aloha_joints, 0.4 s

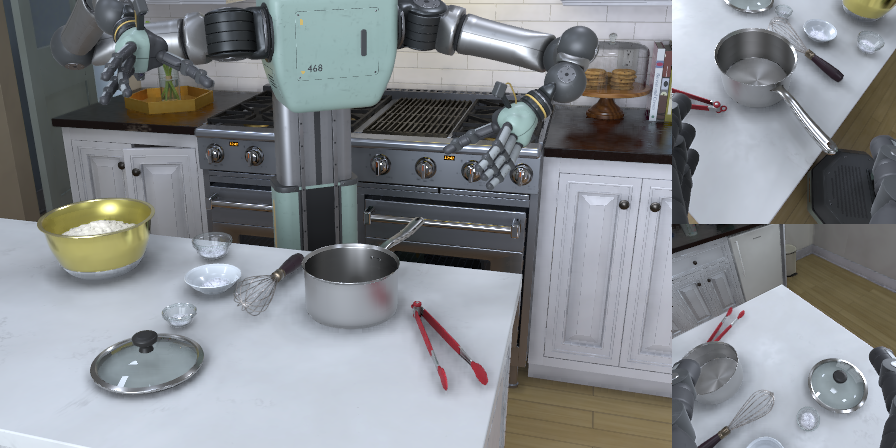R joints 105 110 -76 132 -51 6 -168, 494 -419 412, 86 27 -44, 31 -95 2, 126, tips 0 -74 145, 23 102 129, 0 72 147, -23 102 129. L joints 70 51 -59 92 -69 31 139, 563 120 240, -2 -82 -57, -100 -2 7, 126, tips 0 76 145, 23 -74 147, 0 -74 147, -23 -74 147. Torso joints 839. Camera 1801 -519 643, -89 27 -36, 30 95 -2
[1.213, 0.889, -1.030, 1.610, -1.206, 0.540, 2.434, 1.00, 0.000, 0.076, 0.145, 0.023, -0.074, 0.147, 0.000, -0.074, 0.147, -0.023, -0.074, 0.147, 1.838, 1.924, -1.321, 2.304, -0.883, 0.107, -2.935, 1.00, 0.000, -0.074, 0.145, 0.023, 0.102, 0.129, 0.000, 0.072, 0.147, -0.023, 0.102, 0.129, 0.839]

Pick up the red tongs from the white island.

[1.212, 0.887, -1.033, 1.606, -1.205, 0.540, 2.430, 1.00, 0.000, 0.076, 0.145, 0.023, -0.074, 0.147, 0.000, -0.074, 0.147, -0.023, -0.074, 0.147, 1.782, 1.733, -1.341, 2.330, -0.933, -0.096, -2.777, 0.78, 0.000, -0.059, 0.145, 0.023, 0.102, 0.129, 0.000, 0.055, 0.147, -0.023, 0.102, 0.129, 0.839]
